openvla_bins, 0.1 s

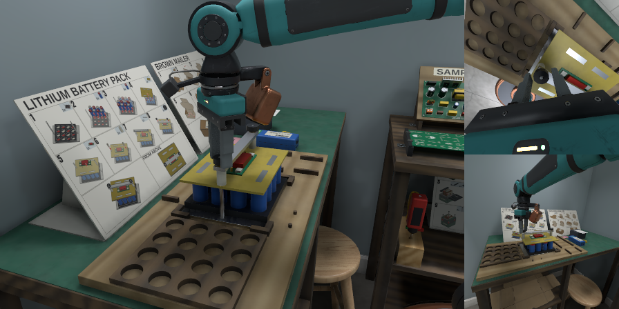R -21 4 673, 1 92 38, -41 -34 84, 40. Camera 1217, -1 -92 -38

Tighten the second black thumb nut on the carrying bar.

129 128 128 129 108 120 93
